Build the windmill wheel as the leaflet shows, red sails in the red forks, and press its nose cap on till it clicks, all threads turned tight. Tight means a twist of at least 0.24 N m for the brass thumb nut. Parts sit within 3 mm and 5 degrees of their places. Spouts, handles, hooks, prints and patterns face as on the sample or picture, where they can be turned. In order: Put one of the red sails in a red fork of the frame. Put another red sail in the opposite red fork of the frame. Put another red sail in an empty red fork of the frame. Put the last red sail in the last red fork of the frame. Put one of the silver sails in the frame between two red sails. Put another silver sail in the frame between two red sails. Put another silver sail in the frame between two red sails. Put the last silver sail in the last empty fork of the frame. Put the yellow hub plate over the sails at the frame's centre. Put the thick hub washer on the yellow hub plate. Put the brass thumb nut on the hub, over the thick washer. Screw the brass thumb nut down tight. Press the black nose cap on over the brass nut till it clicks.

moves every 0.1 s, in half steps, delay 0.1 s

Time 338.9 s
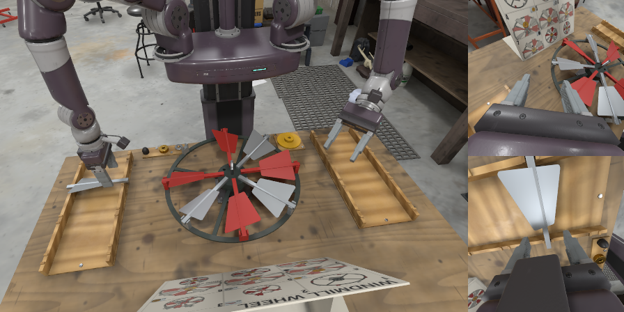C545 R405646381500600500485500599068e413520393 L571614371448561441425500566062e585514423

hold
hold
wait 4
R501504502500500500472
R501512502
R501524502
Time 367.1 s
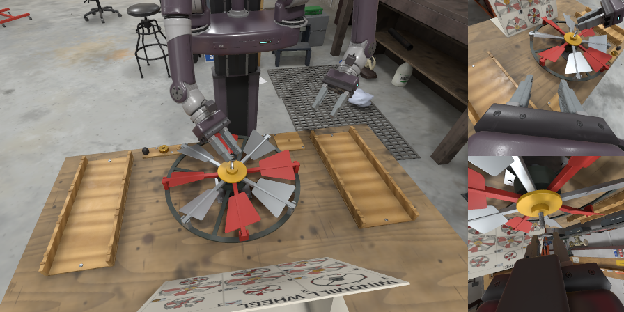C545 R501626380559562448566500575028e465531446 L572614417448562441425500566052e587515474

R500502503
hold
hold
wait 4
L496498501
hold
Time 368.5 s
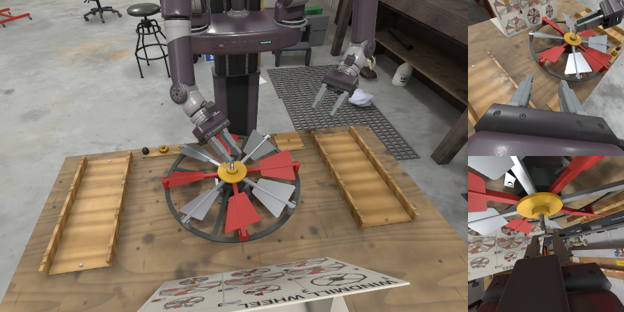C545 R501627380559562448566499575028e465531445 L571614417448562441425500566052e587515474

R498506501501500502500
R498510501
R498512501
R497518502
R498522504
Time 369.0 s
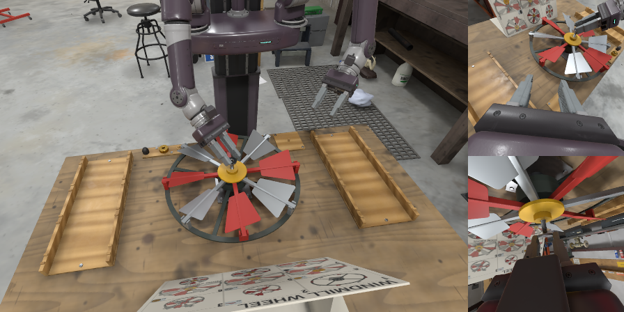C545 R501630380558563449566499575028e465533444 L571614417448562441425500566052e587515474

R500526503
R500524503
R500516503
R498506501
L500498503
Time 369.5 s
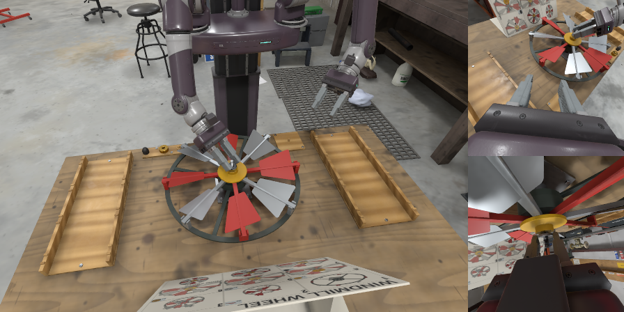C545 R501636380558563449566499575028e465538443 L571614417448562441425500566052e587515474

R500500503
hold
hold
R498498501500500500518
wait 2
R500498503
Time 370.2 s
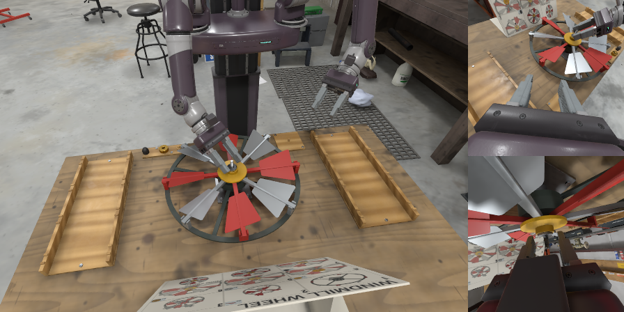C545 R501636380558563449566499575046e465539443 L571614417448562441425500566052e587515474

hold
R497494505
R495486507
R489476512
R484466515500500500514
R470460524501498504500
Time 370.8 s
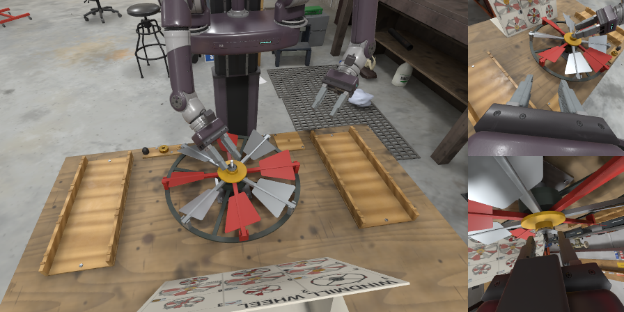C545 R499633382558563449566499575046e464536444 L571614417448562441425500566052e587515474

R458462534502494512500
R447478540502488522500
R438494541502484529500
R434504542503480533500
R432506544505478535500
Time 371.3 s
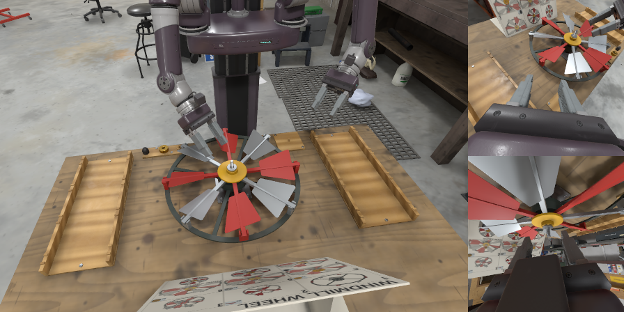C545 R487627391551573454559509580060e459525449 L571614417448562441425500566052e587515474

R434506545506478533500
R434504545508478532500
R434504545508476532500
R432504544507476531500
R434504545508476529500
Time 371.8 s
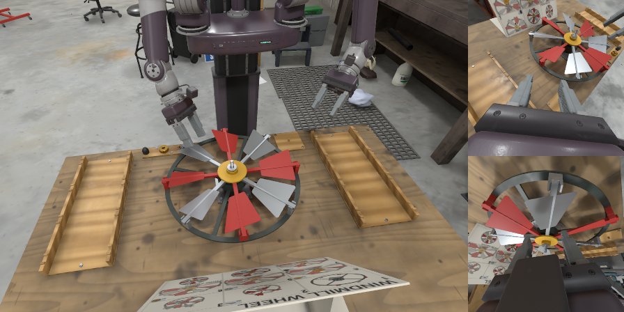C545 R471628401539586466540517590060e454517452 L571614417448562441425500566052e587515474

R432504546511474530500
R432504546514474530500
R431506545512474528500
R431510548512474528500
R431520548514472527500
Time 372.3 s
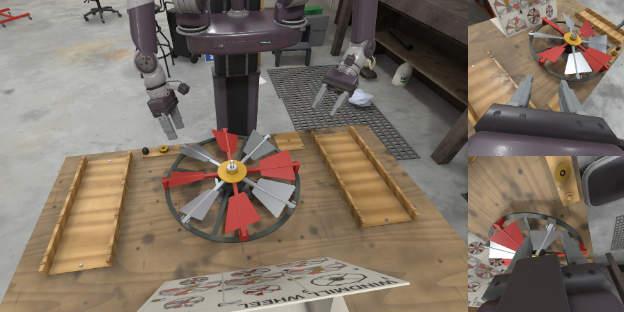C545 R453629413520596483511515598060e449511451 L571614417448562441425500566052e587515474

R432538546516472526500
R434556545517474525500
R442564539515478522500
R452562533511482517500
R469556522506488511500
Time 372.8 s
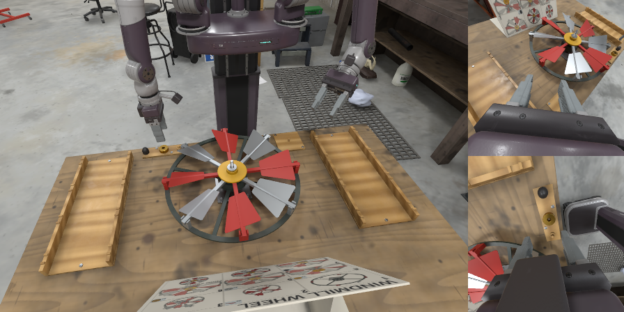C545 R437641423503600498487503599060e442515445 L571614417448562441425500566052e587515474

R486546514504494505500
R495532507502498503500
R498520501
hold
R501502502
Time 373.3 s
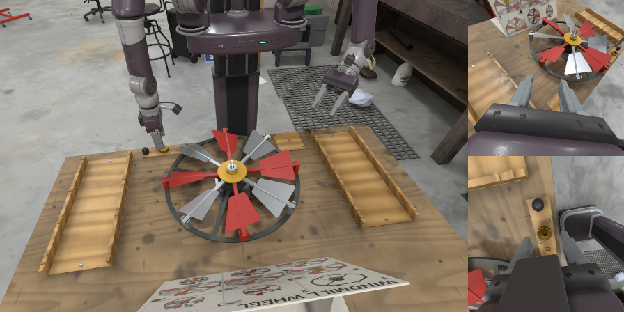C545 R434651425500600501483499598060e439525440 L571614417448562441425500566052e587515474

hold
hold
hold
R501504502500500500492
R502512499500500500486
R503524498
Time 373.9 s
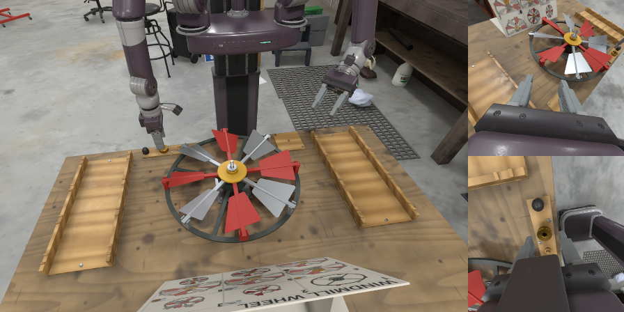C545 R434652425500600501483499598046e439525440 L571614417448562441425500566052e587515474

R505530496
R504532499
R500526500
R498516501
R500508503
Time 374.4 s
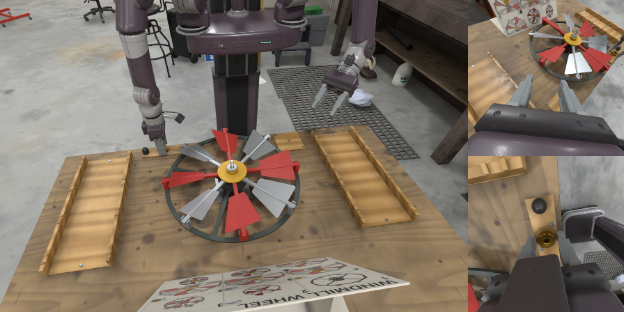C545 R435659424500600501483499598046e439533437 L571614417448562441425500566052e587515474

hold
R501500502
R501498502498500501460
R500498503500500500460
R500498503500500500467
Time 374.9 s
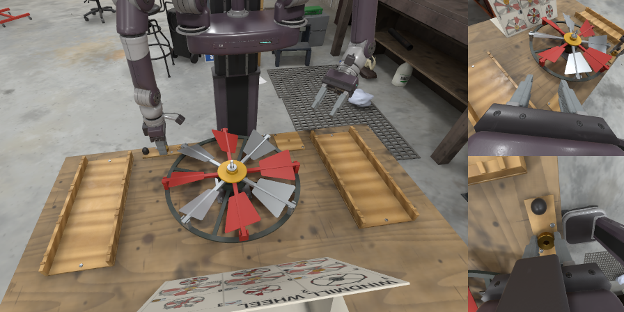C545 R435660424500600500483500598033e439534437 L571614417448562441425500566052e587515474

hold
hold
R501492502
R501482502
R500462503
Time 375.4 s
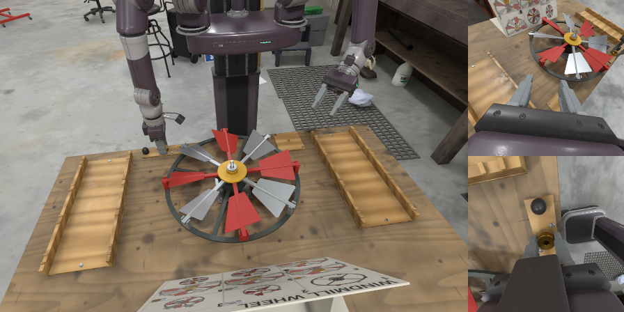C545 R435659424500600500483500598033e439533437 L571614417448562441425500566052e587515474

R500442503
R503424500500498500500
R509416495500492500500
R521426488500482500500
R532444479502472499500
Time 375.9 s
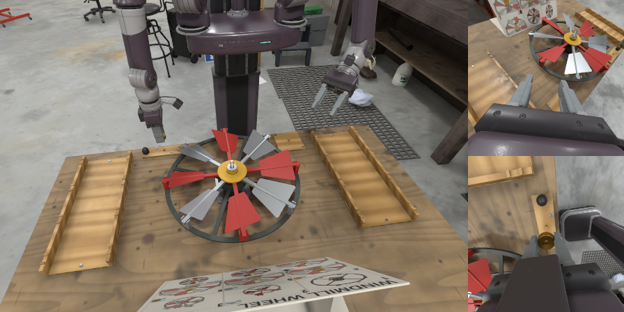C545 R436642423500600500479500598033e441520442 L571614417448562441425500566052e587515474

R540458476502464499500
R543466474500462500500
R544468472499460498500
R544468475499460498500
R544468475499460498500
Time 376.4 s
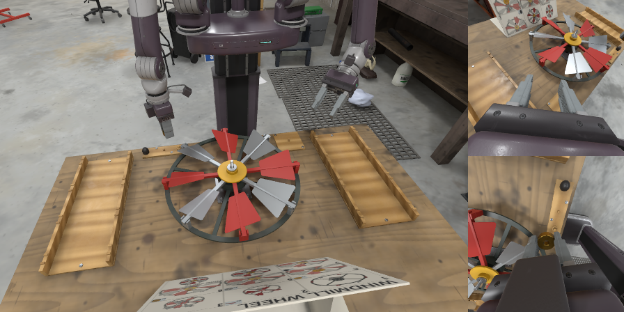C545 R446633416500600500449500586033e450511443 L571614417448562441425500566052e587515474

R544468472500462500500
R544470472500462500500
R543474474500460500500
R543482474499460498500
R543490474500460497500
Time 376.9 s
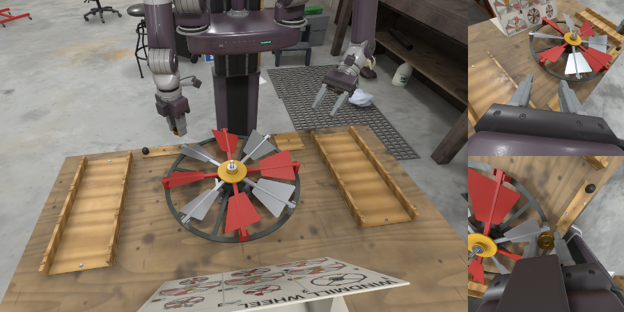C545 R458626409499600500422500562033e459508444 L571614417448562441425500566052e587515474

R544496475502462499500
R543498474500462500500
R543498474499460498500
R544498475499460498500
R544496475500460500500
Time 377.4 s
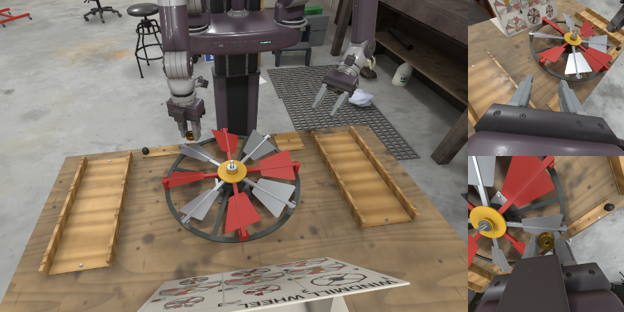C545 R469625401500600500405500531033e466510441 L571614417448562441425500566052e587515474

R543496474498462501500
R543498474499462498500
R543498474499460498500
R543498474499460498500
R543498474500462500500
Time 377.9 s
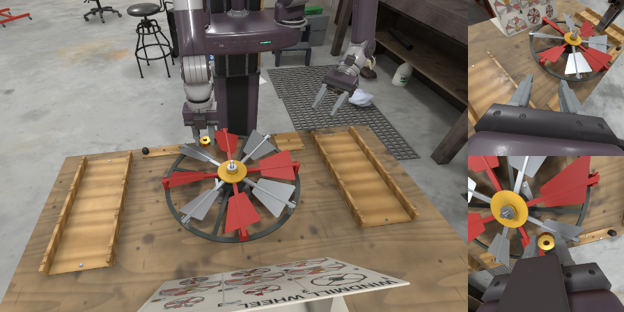C545 R481625394500600500400500495033e473514439 L571614417448562441425500566052e587515474

R543498474500462500500
R543496474499460498500
R541498475499460498500
R541498475499462498500
R538498477500466500500
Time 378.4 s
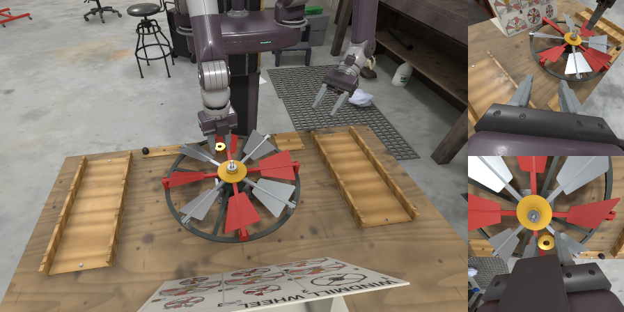C545 R492625387500600501408500460033e479520436 L571614417448562441425500566052e587515474

R533498481499470498500
R524502486499476498500
R515504490499484498500
R508506497
R503506500498498501500
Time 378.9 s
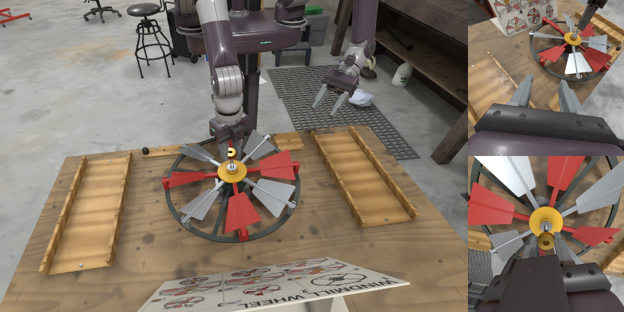C545 R499626382500600500419500442033e484525435 L571614417448562441425500566052e587515474

R500506503
R497502502
R497500502
hold
hold
hold
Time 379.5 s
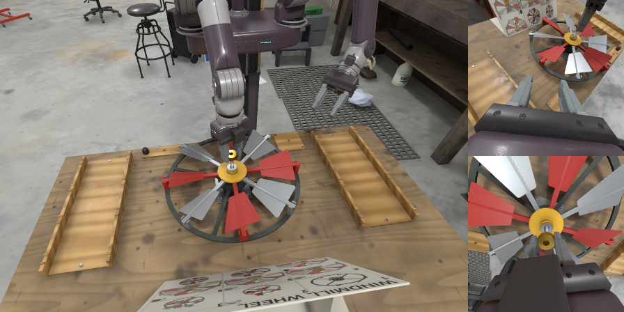C545 R499628382500600500419500441033e484527434 L571614417448562441425500566052e587515474

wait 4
R498496501
hold
hold
R497498502
hold
R500500497
R502502493
R501506494
R499510498
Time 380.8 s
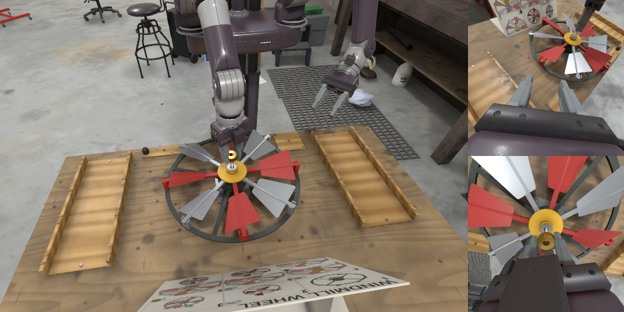C545 R499628381500600500419500441033e484528434 L571614417448562441425500566052e587515474

R498512501
R498514501
R500520503
R497526502
R498520501
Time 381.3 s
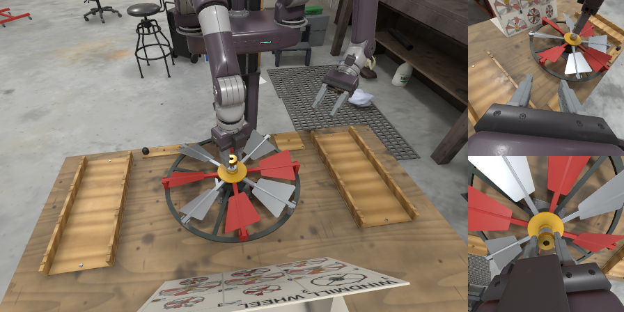C545 R500632381500600500419500441033e484531433 L571614417448562441425500566052e587515474

R498510501
hold
R497498502
hold
hold
R497498502500530500500
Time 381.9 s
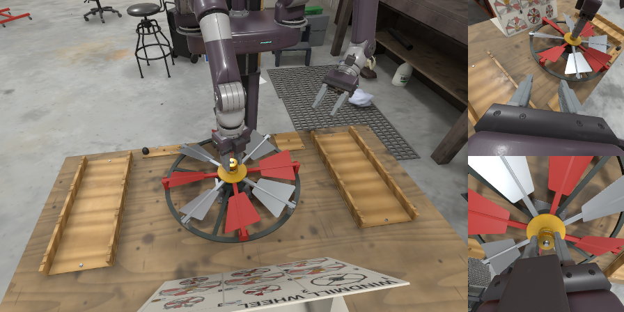C545 R500635381500600500419500441033e485533432 L571614417448562441425500566052e587515474

R497498502500562500500
R497500502500588500500
R497500502500602500500
R497500502500608500500
R497500502500608500500
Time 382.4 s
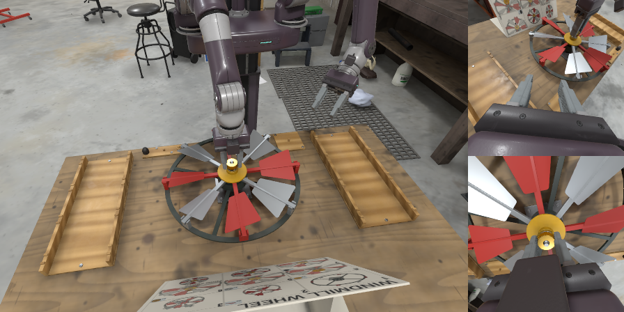C545 R500635380500600500400500494033e485534432 L571614417448562441425500566052e587515474

R498500501500608500500
R498500501500610500500
R498500501500610500500
R498500501500610500500
R498500501500610500500
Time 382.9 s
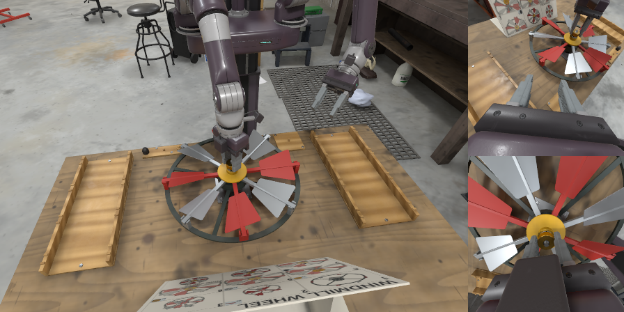C545 R499635381500600500440500580033e484534432 L571614417448562441425500566052e587515474

R498500501500608500500
R500500500500608500500
R500500500500610500500
R500500500500610500500
R500500500500606500500
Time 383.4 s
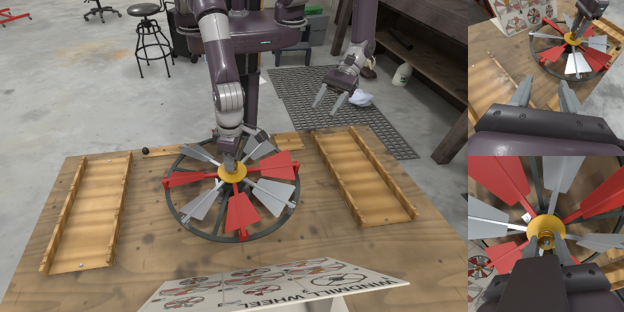C545 R499635381500600500524500597033e484534432 L571614417448562441425500566052e587515474

R500500500500596500500
R500500500500580500500
R499500498500548500500
hold
hold
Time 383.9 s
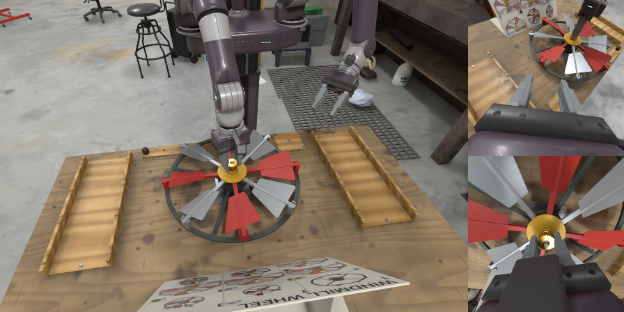C545 R499636381500600500589500546033e484534432 L571614417448562441425500566052e587515474

hold
R499500498500468500510
R499500498500434500500
R499500498500408500500
R498498501499396498500
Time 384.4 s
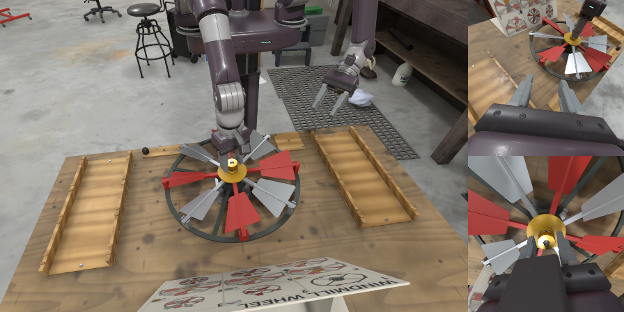C545 R499636381500600500577500563043e484534432 L571614417448562441425500566052e587515474

R498496504499388498500
R498496504500388500500
R500498503500388500500
R500498503500388500500
R498500501500388500500
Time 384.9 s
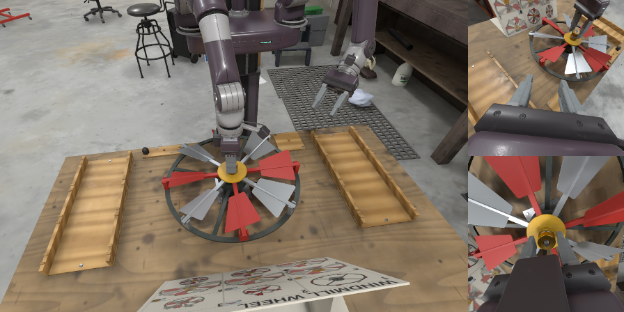C545 R499636381500600500491500600043e484534432 L571614417448562441425500566052e587515474

R498498501500388500500
R498498501500388500500
R498498504500388500500
R498498504502388499500
R498498501502388499500
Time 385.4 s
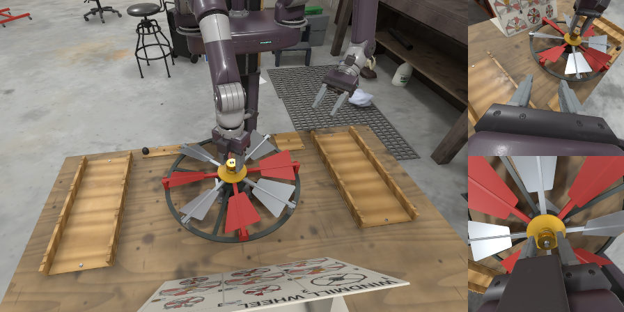C545 R499636380500600500416500554043e485534433 L571614417448562441425500566052e587515474

R498498501500388500500
R498498501499388498500
R500498503499390498500
R498498501500390500500
R498498501500388500500
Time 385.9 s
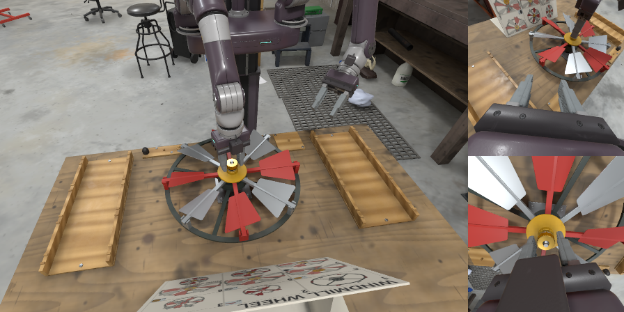C545 R499636380500600500414500449043e484534433 L571614417448562441425500566052e587515474

R498498501500386500500
R498498501500388500500
R500498503499388498500
R500498503499388498500
R497498502500388500500
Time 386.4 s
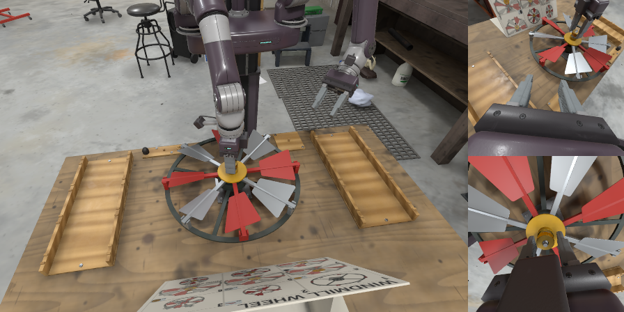C545 R500636380500600501497501400043e484535433 L571614417448562441425500566052e587515474

R497498502498388501500
R498498501499388498500
R500498503499388498500
R500498503500390500500
R500498503500402500500
